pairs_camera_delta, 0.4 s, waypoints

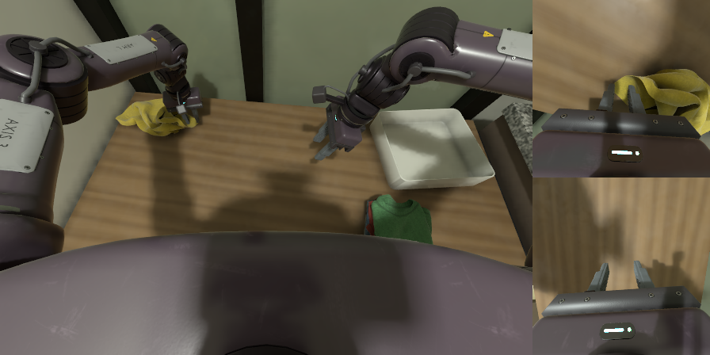R 137 -78 548, -31 40 86, 3 -90 43, 45. L -265 -208 768, -2 41 91, -98 18 -10, 23. Base. Head 0 64. Camera 622, 0 -43 -90

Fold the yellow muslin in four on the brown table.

R: position x=+0 y=+0 z=+0 | L: position x=+0 y=+2 z=+4 rotation rx=+0.1 ry=+0.0 rz=+0.0 | base forward=+0 left=+0 turn_left=+0.0
